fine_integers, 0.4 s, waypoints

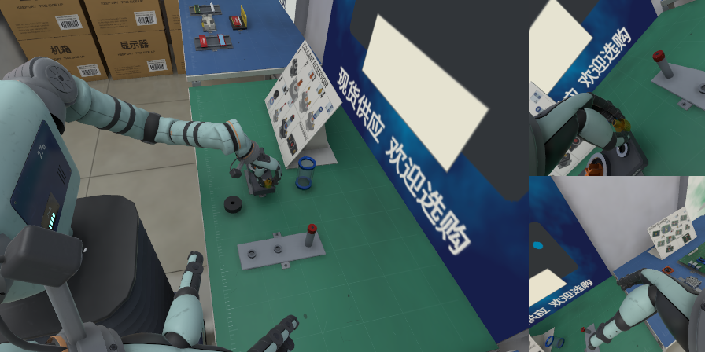R 363 -304 528, 44 76 -48, 71 -63 -33, 81, tips 13 -10 103, 18 89 104, 3 90 105. L 510 168 115, 1 0 -100, -100 2 -1, 16, tips 13 -26 104, 20 -55 105, 5 -53 104. Base. Camera 352 -412 801, 17 65 -74, 98 -22 3
36261,-30421,52817,-21298,-7188,-10053,8060,1260,-1035,10330,1784,8898,10428,338,8962,10528,50995,16779,11522,-22008,22363,-119,1557,1280,-2602,10383,1984,-5509,10533,541,-5329,10448,0,0,0

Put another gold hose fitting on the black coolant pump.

36270,-30392,52820,-21313,-7185,-10041,8060,1258,-1031,10331,1785,8896,10429,337,8961,10529,50995,20468,10753,-23890,20349,8,89,1466,-3964,9996,1864,-4776,10296,525,-4905,10295,-5,4,0
